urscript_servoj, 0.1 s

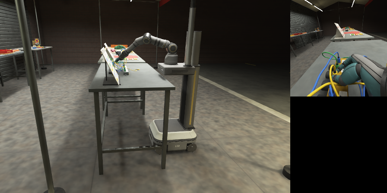R joints 5 65 -32 72 -65 12 174, 634 -344 906, 74 -16 -66, -23 -97 -3, 2, tips 13 29 104, 13 51 105, 6 38 53. Torso joints 576. Base. Camera 626 1857 1203, -16 -94 -31, -99 16 2
servoj([0.0836, 1.1262, -0.5654, 1.2520, -1.1370, 0.2085, 3.0302])
rq_move(248)
set_thumb([0.013, 0.029, 0.104])
set_index([0.013, 0.051, 0.105])
set_middle([0.006, 0.038, 0.053])
set_torso([0.576])
set_base([0.000, 0.000, 0.0000])

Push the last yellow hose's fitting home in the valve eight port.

servoj([0.0842, 1.1303, -0.5647, 1.2492, -1.1361, 0.2090, 3.0308])
rq_move(255)
set_thumb([0.014, 0.046, 0.097])
set_index([0.016, 0.034, 0.098])
